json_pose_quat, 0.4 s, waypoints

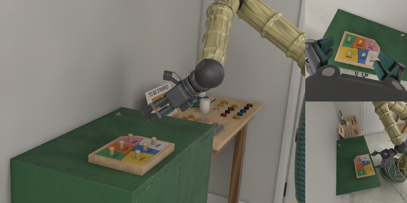R 635 50 1081, 74 -7 -67, -10 -100 0, 112. Base. Camera 163 1401 1512, 32 -91 -26, -94 -35 6
{"arm": {"position": [0.635, 0.050, 1.081], "rotation": [0.021, 0.912, -0.043, 0.407], "gripper": 0.112}, "base": [0.000, 0.000, 0.000]}

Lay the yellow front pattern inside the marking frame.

{"arm": {"position": [0.618, 0.047, 1.100], "rotation": [0.022, 0.912, -0.043, 0.406]}}
